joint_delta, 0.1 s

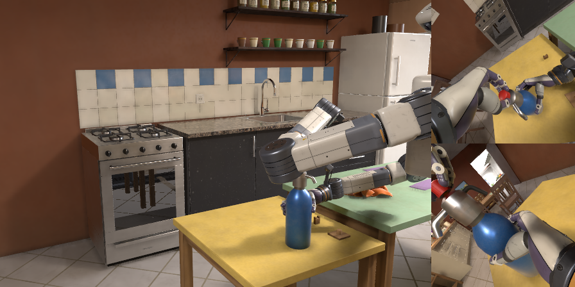R joints 25 30 -56 83 132 -30 -17, 478 36 139, -33 92 -21, 94 34 0, 88, tips 15 -3 125, 21 104 125, 4 96 126, -13 96 123, -28 95 107. L joints 65 29 -69 124 40 -96 68, 476 33 301, 0 0 -100, -98 22 0, 16, tips 15 -31 124, 24 -60 125, 6 -63 125, -10 -43 56, -22 -42 51. Torso joints 763. Base. Camera -151 1212 641, 64 -74 -20, -76 -65 -1

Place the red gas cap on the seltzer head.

R502501498500499501503485t502532501i500491502m500490500r500496500l500501499 L498569517485622682228485t503484495i498507498m499507497r500501501l500500500 B500500500
